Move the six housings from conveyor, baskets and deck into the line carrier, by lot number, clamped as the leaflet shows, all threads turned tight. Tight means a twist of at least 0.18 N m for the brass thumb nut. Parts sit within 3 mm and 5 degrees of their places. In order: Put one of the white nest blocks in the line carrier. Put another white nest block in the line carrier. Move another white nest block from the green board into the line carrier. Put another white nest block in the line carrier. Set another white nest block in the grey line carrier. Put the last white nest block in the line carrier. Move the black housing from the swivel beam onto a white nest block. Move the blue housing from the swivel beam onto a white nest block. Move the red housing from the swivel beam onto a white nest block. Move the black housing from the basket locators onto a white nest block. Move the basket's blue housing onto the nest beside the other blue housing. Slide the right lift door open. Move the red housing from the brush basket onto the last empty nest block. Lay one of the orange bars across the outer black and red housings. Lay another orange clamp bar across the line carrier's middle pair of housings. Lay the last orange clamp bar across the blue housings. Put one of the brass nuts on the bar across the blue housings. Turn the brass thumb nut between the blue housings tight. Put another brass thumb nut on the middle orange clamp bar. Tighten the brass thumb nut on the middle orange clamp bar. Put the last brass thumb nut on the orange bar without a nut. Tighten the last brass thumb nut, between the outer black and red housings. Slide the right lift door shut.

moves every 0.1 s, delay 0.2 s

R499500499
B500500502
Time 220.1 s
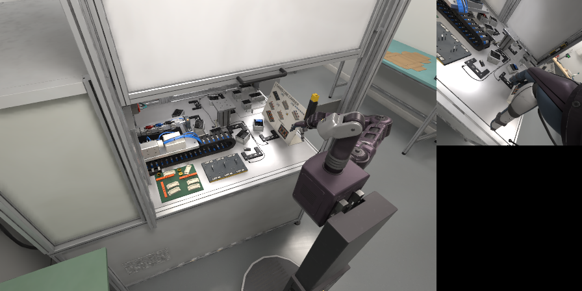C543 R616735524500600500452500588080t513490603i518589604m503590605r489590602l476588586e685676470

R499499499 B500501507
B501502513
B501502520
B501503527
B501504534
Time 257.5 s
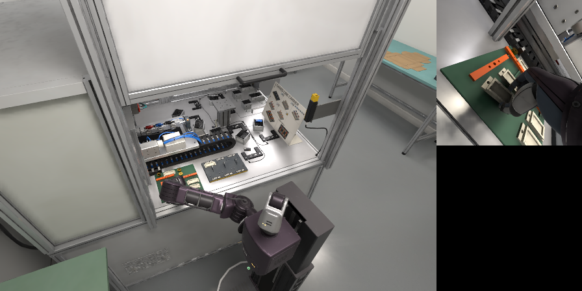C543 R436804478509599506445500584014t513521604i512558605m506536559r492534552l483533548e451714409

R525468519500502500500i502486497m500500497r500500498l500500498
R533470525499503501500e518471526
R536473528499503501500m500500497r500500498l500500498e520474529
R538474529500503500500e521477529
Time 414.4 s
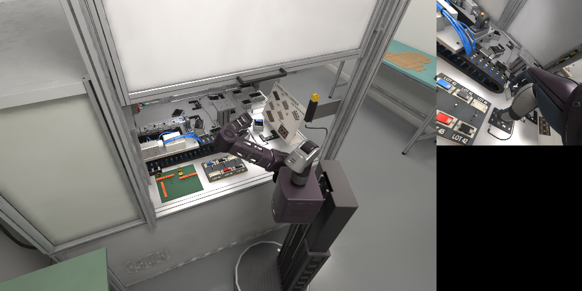C543 R527742534499600500470500595037t513505604i513573605m505536562r491534556l482533550e508683454

B470478510
B462472513
B455466516
R500500500 B451463517
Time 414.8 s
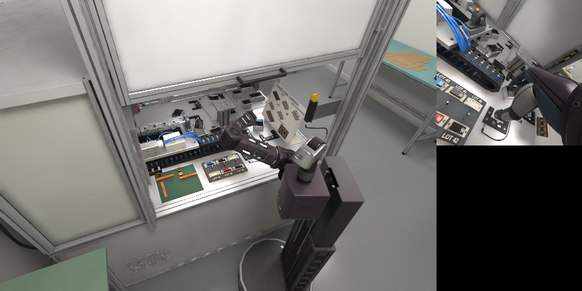C543 R534742539499600500468500595037t513505604i513573605m505536562r491534556l482533550e516683458

B450463517
B450463517
B453465517
B458468515
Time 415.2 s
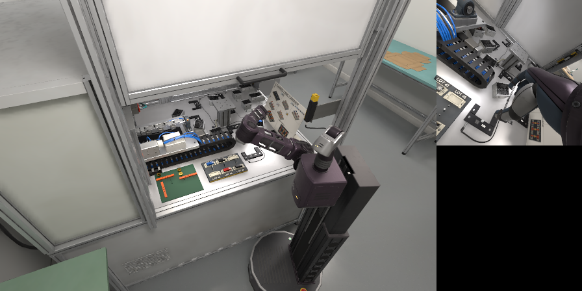C543 R551742553499600500463500593037t513505604i513573605m505536562r491534556l482533550e539683472

B465473513
B474480509
B483488506
B493495503
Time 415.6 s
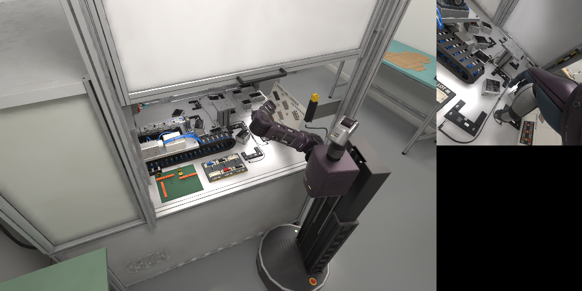C543 R562742563499600500459500591037t513505604i513573605m505536562r491534556l482533550e553683481

hold
hold
hold
hold
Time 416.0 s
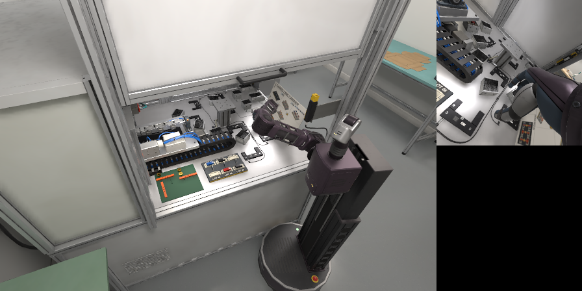C543 R562742563499600500458500591037t513505604i513573605m505536562r491534556l482533550e554683482

hold
hold
hold
hold
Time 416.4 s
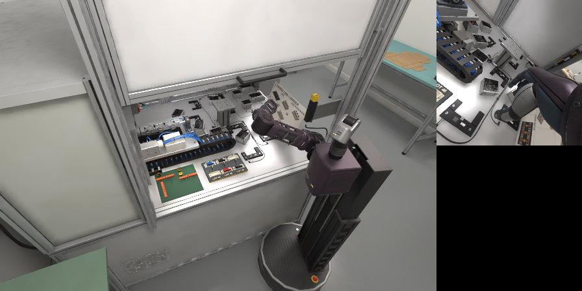C543 R562742564499600500459500591037t513505604i513573605m505536562r491534556l482533550e554683482

hold
hold
R501502499
R501508499e500508501
R501514499e500515501
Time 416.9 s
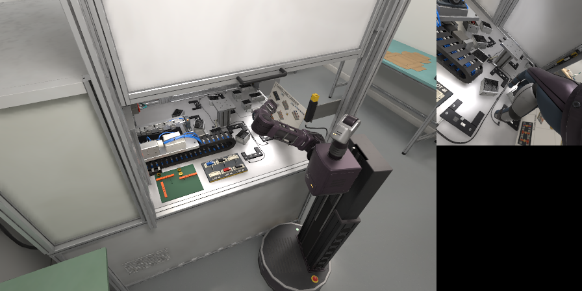C543 R562742564499600500459500591037t513505604i513573605m505536562r491534556l482533550e554683482

R501514499e501516500
R500508499
hold
hold
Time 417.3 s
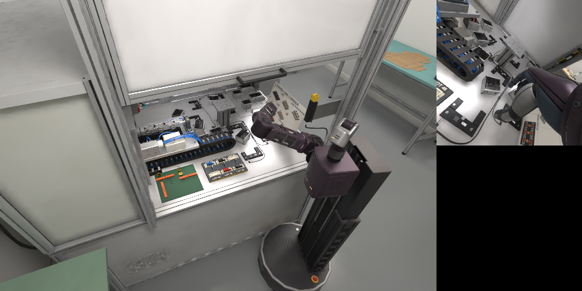C543 R562747564499600500459500591037t513505604i513573605m505536562r491534556l482533550e554688482

hold
hold
R503497507501497499500t500498500i500502500
R505493515503493498500
R507489525505488497500
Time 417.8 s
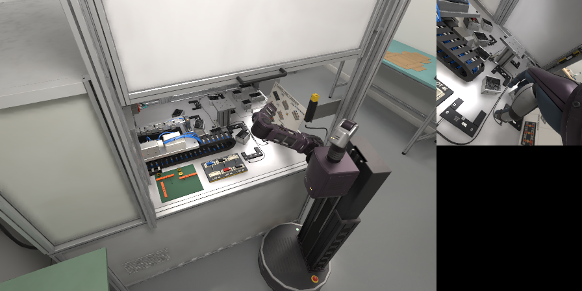C543 R562747564499600500459500591037t513505604i513573605m505536562r491534556l482533550e554688482

R509487531506485497500
R510487535506484497500
R511487538507483496500
R511490539507483496500
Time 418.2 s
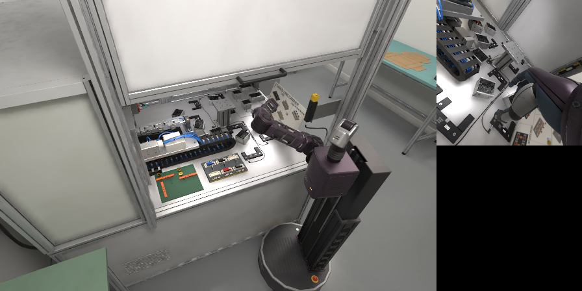C543 R564744573503600506446497584039t513503604i513575605m505536562r491534556l482533550e555687492

R510494538507483496500e515497542
R511497538507482496500
R511499538507482496500
R511501538508483496500
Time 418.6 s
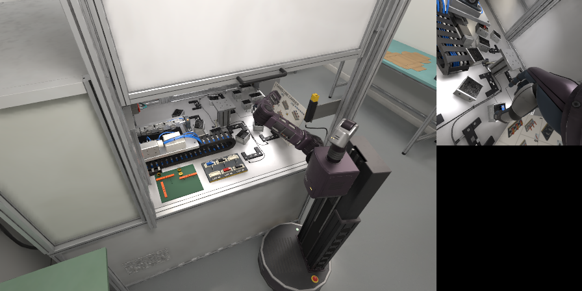C543 R569740591506598517425494566039t513503604i513575605m505536562r491534556l482533550e562685513

R510505537508483496500e524502540
R510517535507484497500e527503540
R509531531506486497500e524513539
R508542527505488497500e518524535
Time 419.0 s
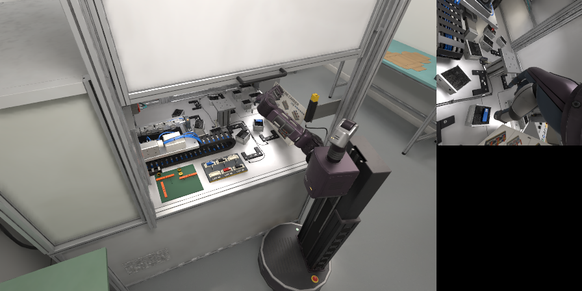C543 R573741608507596528411494544039t513503604i513575605m505536562r491534556l482533550e571687529

R506547523505489497500
R506550522505490498500
R506549521504490498500
R506547520504491498500
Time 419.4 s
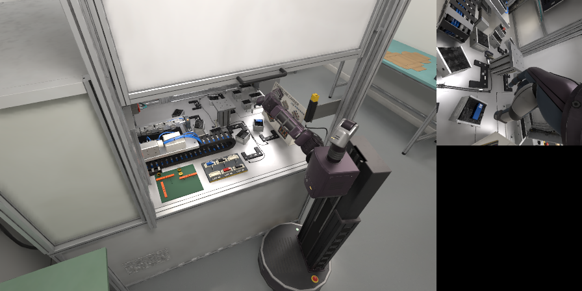C543 R576759619505594535404495528039t513503604i513575605m505536562r491534556l482532550e578698542

R506542518504491498500
R505533514503493499500
R503524509502495499500
R502513504
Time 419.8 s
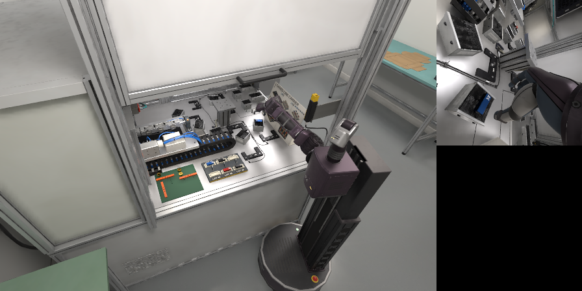C543 R579777628503592540401497515039t513503604i513575605m505536562r491534556l482533550e586711551

R501506501501499500500
hold
hold
hold
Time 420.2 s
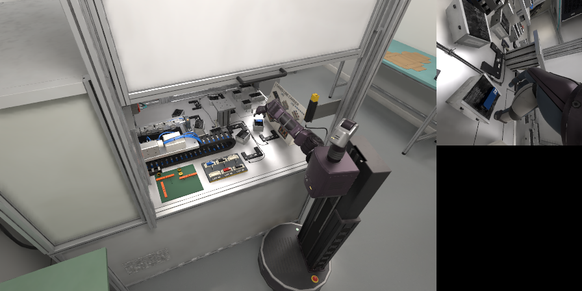C543 R579782630503591541401498511039t513503604i513575605m505536562r491534556l482532550e588714553

R500500498
hold
hold
R500499499
hold
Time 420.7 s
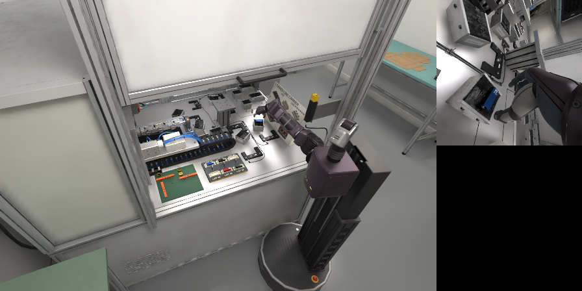C543 R579782630502591542401497511039t513503604i513575605m505536562r491534556l482532550e588714553

hold
R501508497500499500500
R502516496
R502518497
R501516498
R500511498
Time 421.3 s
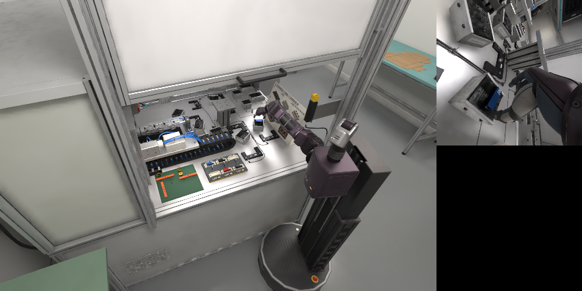C543 R580786630502591541401497510039t513503604i513575605m505536562r491534556l482532550e590716554

R500507498
R500503499
R500501499
hold
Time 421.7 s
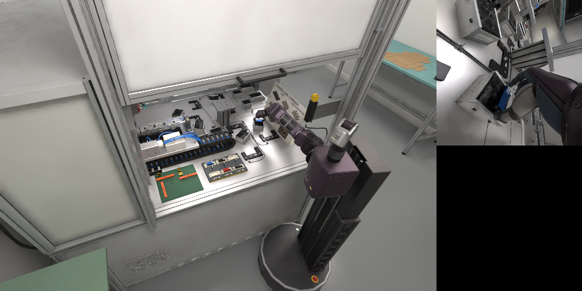C543 R580791630502591542401497510039t513503604i513575605m505536562r491534556l482532550e591718555

R500499498
hold
Rt500506500i500495500
hold
Ri500495500
Rt500504500i500495500
Rt500504500i500495500
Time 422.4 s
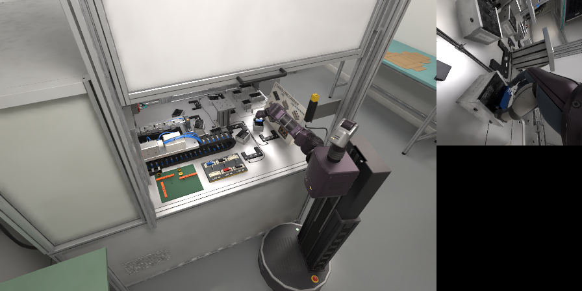C543 R580791630502591541401497510033t513508604i513571605m505536562r491534556l482533550e591718555

Rt500504500i500495500
Rt500503500i500497500
Rt500509499i500492499m500500498r500500498l501501498
Rt500514498i501486498m500500497
